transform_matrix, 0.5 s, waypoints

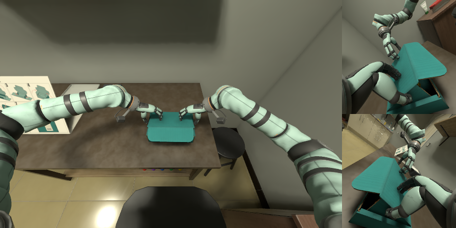R 449 -82 115, -7 16 -98, 29 95 14, 53, tips 13 8 105, 17 74 106, 3 74 105. L 452 84 116, -7 -16 -98, -27 95 -14, 50, tips 13 -9 105, 17 -72 106, 3 -71 105. Base. Head 0 45. Camera 139 0 563, 62 0 -79, 0 -100 0
right matrix: -0.955 0.290 -0.069 0.449 0.276 0.947 0.165 -0.082 0.113 0.138 -0.984 0.115; gripper: 0.053; thumb: 0.013 0.008 0.105; index: 0.017 0.074 0.106; middle: 0.003 0.074 0.105
left matrix: -0.960 -0.270 -0.073 0.452 -0.256 0.953 -0.161 0.084 0.113 -0.136 -0.984 0.116; gripper: 0.050; thumb: 0.013 -0.009 0.105; index: 0.017 -0.072 0.106; middle: 0.003 -0.071 0.105
base: 0.000 0.000 0.000
head: 0.001 0.779

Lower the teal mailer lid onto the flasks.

right matrix: -0.979 0.178 -0.102 0.444 0.183 0.982 -0.036 -0.082 0.094 -0.054 -0.994 0.107; gripper: 0.060; thumb: 0.013 0.003 0.105; index: 0.018 0.076 0.106; middle: 0.003 0.075 0.105
left matrix: -0.981 -0.164 -0.100 0.448 -0.170 0.984 0.046 0.085 0.091 0.062 -0.994 0.107; gripper: 0.059; thumb: 0.013 -0.003 0.105; index: 0.018 -0.076 0.105; middle: 0.003 -0.076 0.105
head: 0.000 0.779
